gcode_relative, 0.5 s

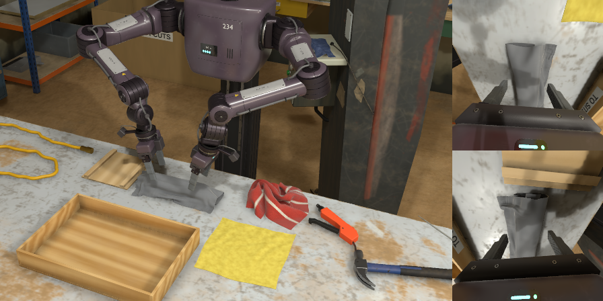R 464 -77 76, -3 24 -97, -99 -16 -1, 84. L 460 72 76, -1 -24 -97, 100 -7 1, 84. Base. Camera 1834 669 1114, -80 -29 -53, -37 93 3

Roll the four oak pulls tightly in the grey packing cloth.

T1 G91 G1 X-3.3 Y2.9 Z-0.8 A0.8 B0.6 C-5.7 S84.3
T2 G91 G1 X-4.0 Y-3.8 Z-0.7 A-1.0 B0.1 C5.7 S83.8
